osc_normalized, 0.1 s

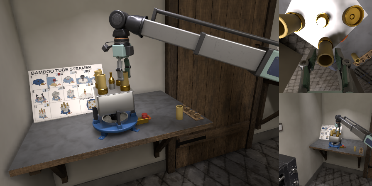R 717 -454 263, 0 0 -100, -74 -68 0, 44. Base. Camera 891 293 430, -29 -90 -31, -95 32 -5

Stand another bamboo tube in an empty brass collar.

[0.000, 0.000, 0.000, 0.000, 0.000, 0.000, -0.08, 0.000, 0.000, 0.000]
